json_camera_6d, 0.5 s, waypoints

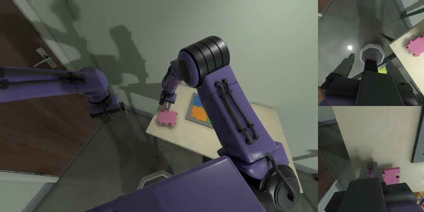R 59 3 745, 0 61 79, 94 27 -21, 17. L -200 59 474, 0 61 79, 95 -25 19, 94. Base. Camera 639, 0 -61 -79
{"right": {"position": [0.059, 0.003, 0.745], "rotation": [0.340, -0.745, 0.574, 0.940, 0.270, -0.207], "gripper": 0.017}, "left": {"position": [-0.200, 0.059, 0.474], "rotation": [-0.314, -0.752, 0.580, 0.949, -0.248, 0.192], "gripper": 0.094}, "base": [0.000, 0.000, 0.000]}

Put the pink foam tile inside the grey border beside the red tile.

{"right": {"position": [0.174, 0.032, 0.722], "rotation": [-0.140, -0.790, 0.596, 0.990, -0.110, 0.086], "gripper": 0.000}, "left": {"position": [-0.200, 0.059, 0.475], "rotation": [-0.314, -0.752, 0.580, 0.949, -0.248, 0.192], "gripper": 0.094}, "base": [0.000, 0.000, 0.000]}
